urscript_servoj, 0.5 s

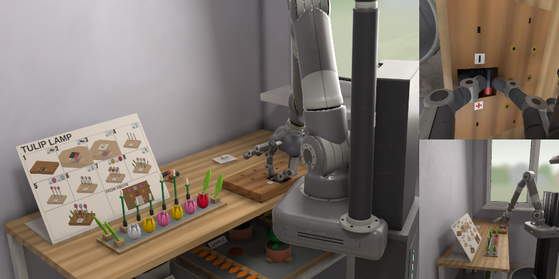R joints 39 12 -23 141 50 33 -103, 325 -296 847, 38 -2 -93, 87 -33 36, 9, tips 0 -17 176, 30 113 166, 0 15 177, -30 113 166. Torso joints 676. Base. Camera -342 1381 1608, 45 -83 -33, -89 -46 -6
servoj([0.6841, 0.2180, -0.4030, 2.4591, 0.8806, 0.5674, -1.7993])
rq_move(241)
set_thumb([0.000, -0.017, 0.176])
set_index([0.030, 0.113, 0.166])
set_middle([0.000, 0.015, 0.177])
set_ring([-0.030, 0.113, 0.166])
set_torso([0.676])
set_base([0.000, 0.000, 0.0000])

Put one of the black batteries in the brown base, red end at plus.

servoj([0.5470, 0.2065, -0.5038, 2.4213, 0.6912, 0.5928, -1.5823])
rq_move(247)
set_thumb([0.000, -0.014, 0.176])
set_index([0.030, 0.125, 0.156])
set_middle([0.000, 0.014, 0.178])
set_ring([-0.030, 0.125, 0.156])
set_base([0.000, 0.000, -0.0002])
